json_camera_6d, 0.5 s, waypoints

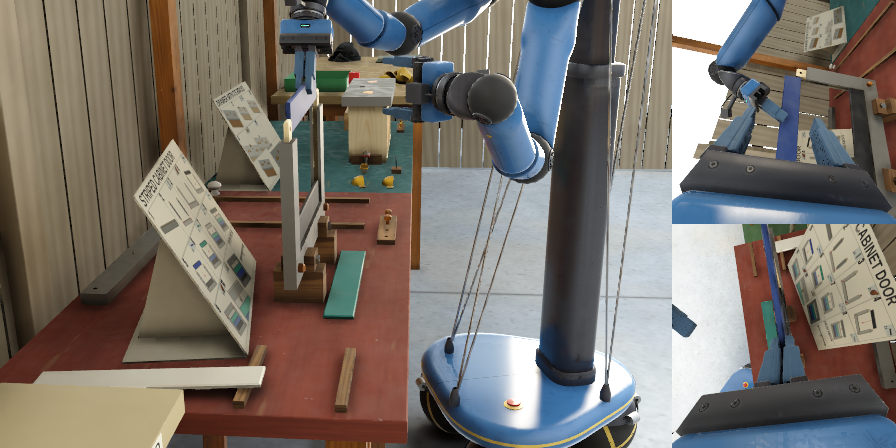R -59 -255 1425, -4 98 -19, -99 -2 10, 7. L 99 -241 1346, -63 -22 75, 2 95 30, 76. Base. Camera 555, -1 -95 -30
{"right": {"position": [-0.059, -0.255, 1.425], "rotation": [-0.093, -0.196, -0.976, -0.995, -0.022, 0.099], "gripper": 0.007}, "left": {"position": [0.099, -0.241, 1.346], "rotation": [0.777, -0.201, 0.596, 0.017, 0.954, 0.299], "gripper": 0.076}, "base": [0.000, 0.000, 0.000]}

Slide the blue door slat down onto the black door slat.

{"right": {"position": [-0.058, -0.240, 1.429], "rotation": [-0.095, -0.191, -0.977, -0.995, -0.020, 0.100], "gripper": 0.000}, "left": {"position": [0.099, -0.241, 1.346], "rotation": [0.778, -0.200, 0.596, 0.016, 0.954, 0.300], "gripper": 0.076}, "base": [0.000, 0.000, 0.000]}
